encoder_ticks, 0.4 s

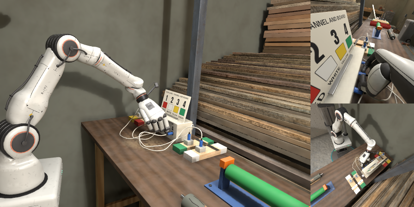R joints -31 25 95 -67 74 125, 683 184 33, 41 11 -91, 13 -99 -6, 0, tips 20 54 154, 26 80 157, 9 64 89, -15 61 80, -32 59 72. Torso joints 398. Base. Camera 266 -809 443, 33 91 -24, 94 -33 5
1700,2334,3128,1286,2891,3466,0,20,54,154,26,80,157,9,64,89,-15,61,80,-32,59,72,398,0,0,2048

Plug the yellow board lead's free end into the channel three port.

1698,2334,3131,1285,2893,3467,0,20,52,154,26,81,157,9,64,89,-15,61,80,-31,59,73,398,0,0,2048
